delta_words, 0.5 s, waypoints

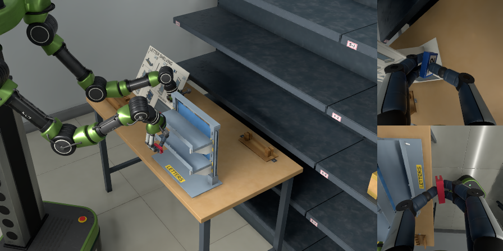R -131 1163 1527, 3 100 1, -76 3 -65, 6, tips 0 -11 144, 12 11 146, -12 12 146. L -38 1271 2037, 28 76 59, 19 56 -81, 3, tips 0 -12 134, 12 -32 149, -12 -32 149. Base. Camera 1421, 0 57 82, 100 0 0

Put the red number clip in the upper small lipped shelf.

R right 29 up 58 away 95 tipaway 1 cw 7 tipright 1 close 6t500523488i500477488m500478489 L right 0 close 3t500490493i500514498m500514497 B500500500
